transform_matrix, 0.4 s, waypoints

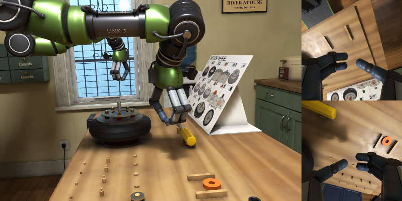R 569 -220 118, 0 0 -100, 46 -89 0, 16, tips 0 -17 130, 12 16 131, -12 16 130. L 444 359 169, 0 0 -100, 49 87 0, 16, tips 0 17 129, 12 -16 131, -12 -16 131. Base. Camera 486 -800 284, 7 98 -18, 100 -8 -4
right matrix: 0.888 0.461 0.002 0.569 0.461 -0.888 -0.003 -0.220 0.000 0.003 -1.000 0.118; gripper: 0.016; thumb: 0.000 -0.017 0.130; index: 0.012 0.016 0.131; middle: -0.012 0.016 0.130
left matrix: -0.869 0.495 -0.001 0.444 0.495 0.869 -0.002 0.359 0.000 -0.002 -1.000 0.169; gripper: 0.016; thumb: 0.000 0.017 0.129; index: 0.012 -0.016 0.131; middle: -0.012 -0.016 0.131
base: 0.000 0.000 0.000

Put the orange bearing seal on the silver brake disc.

right matrix: 1.000 -0.024 0.001 0.590 -0.024 -1.000 -0.003 -0.254 0.001 0.003 -1.000 0.107; thumb: 0.000 -0.017 0.129
left middle: -0.012 -0.015 0.131
